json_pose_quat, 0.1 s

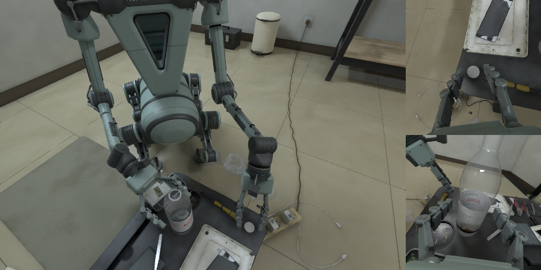R 599 -40 355, 74 60 -30, 63 -78 0, 96. L 670 172 296, 51 -23 -83, -42 -91 0, 50. Camera 836 -11 892, -68 16 -72, 25 97 -2
{"right": {"position": [0.599, -0.040, 0.355], "rotation": [0.196, -0.761, -0.269, -0.556], "gripper": 0.096}, "left": {"position": [0.670, 0.172, 0.296], "rotation": [0.062, 0.935, -0.204, 0.284], "gripper": 0.050}}

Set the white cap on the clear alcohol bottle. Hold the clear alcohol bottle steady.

{"right": {"position": [0.609, -0.032, 0.351], "rotation": [0.195, -0.762, -0.268, -0.556]}, "left": {"position": [0.674, 0.170, 0.286], "rotation": [0.062, 0.935, -0.203, 0.286]}}
